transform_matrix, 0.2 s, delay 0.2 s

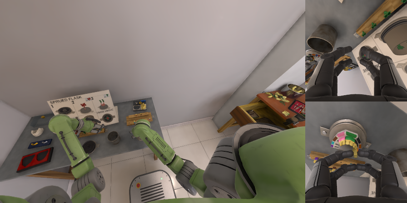R 443 21 52, 38 16 -91, -38 92 0, 7, tips 19 -12 131, 18 11 131, -18 6 130, -18 -6 130. L 511 274 121, 32 -32 -89, 76 65 4, 19, tips 18 18 146, 18 -17 146, -18 -18 146, -18 18 146. Base. Camera 107 -17 783, 62 -15 -77, -23 -97 0
right matrix: -0.842 -0.382 0.381 0.443 -0.348 0.924 0.157 0.021 -0.413 0.000 -0.911 0.052; gripper: 0.007; thumb: 0.019 -0.012 0.131; index: 0.018 0.011 0.131; middle: -0.018 0.006 0.130; ring: -0.018 -0.006 0.130
left matrix: -0.566 0.759 0.321 0.511 0.689 0.650 -0.321 0.274 -0.452 0.039 -0.891 0.121; gripper: 0.019; thumb: 0.018 0.018 0.146; index: 0.018 -0.017 0.146; middle: -0.018 -0.018 0.146; ring: -0.018 0.018 0.146
base: 0.000 0.000 0.000

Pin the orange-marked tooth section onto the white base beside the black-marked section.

right matrix: -0.842 -0.382 0.381 0.443 -0.348 0.924 0.157 0.022 -0.412 0.000 -0.911 0.042; gripper: 0.000; thumb: 0.019 -0.008 0.129; index: 0.018 0.004 0.128; middle: -0.018 0.003 0.128; ring: -0.018 -0.003 0.128
left matrix: -0.566 0.759 0.322 0.511 0.689 0.650 -0.321 0.274 -0.453 0.040 -0.891 0.121; gripper: 0.020; index: 0.018 -0.018 0.146
